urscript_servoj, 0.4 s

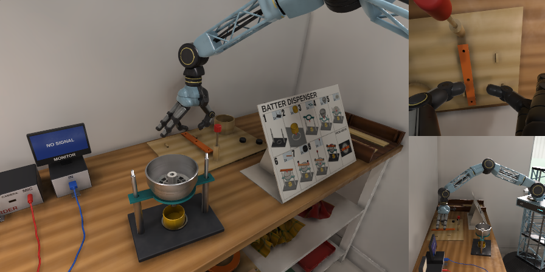R joints 44 65 34 67 -33 58 -55, 816 -373 90, 0 5 -100, 69 73 3, 41, tips 0 -35 160, 30 124 157, 0 29 159, -30 124 157. Torso joints 546. Camera 465 406 520, 32 -82 -47, -93 -37 2
servoj([0.7685, 1.1413, 0.5850, 1.1630, -0.5804, 1.0188, -0.9685])
rq_move(187)
set_thumb([0.000, -0.035, 0.160])
set_index([0.030, 0.124, 0.157])
set_middle([0.000, 0.029, 0.159])
set_ring([-0.030, 0.124, 0.157])
set_torso([0.546])

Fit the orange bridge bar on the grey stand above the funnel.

servoj([0.7962, 1.1809, 0.5977, 1.1317, -0.6230, 0.9959, -1.1357])
set_thumb([0.000, -0.035, 0.159])
set_index([0.030, 0.124, 0.156])
set_middle([0.000, 0.030, 0.160])
